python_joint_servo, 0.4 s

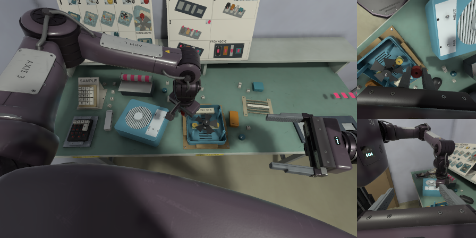R joints -44 68 43 132 -54 54 -139, 310 -168 363, -4 98 -21, 100 6 5, 110. L joints 91 25 -107 101 -73 -14 140, 473 81 143, 19 5 -98, 42 90 13, 24. Torso joints 808. Base. Camera 120 14 702, 49 12 -86, 24 -97 0
right.servo_j([-0.775, 1.185, 0.755, 2.298, -0.940, 0.947, -2.425])
right.gripper.move(0.110)
left.servo_j([1.589, 0.433, -1.875, 1.766, -1.276, -0.241, 2.446])
left.gripper.move(0.024)
torso.move(0.808)
base.move(0.000, 0.000, 0.000)

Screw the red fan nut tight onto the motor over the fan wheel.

right.servo_j([-0.777, 1.184, 0.753, 2.300, -0.938, 0.943, -2.426])
left.servo_j([1.556, 0.096, -1.852, 1.323, -1.292, 0.054, 2.694])
left.gripper.move(0.018)
torso.move(0.809)
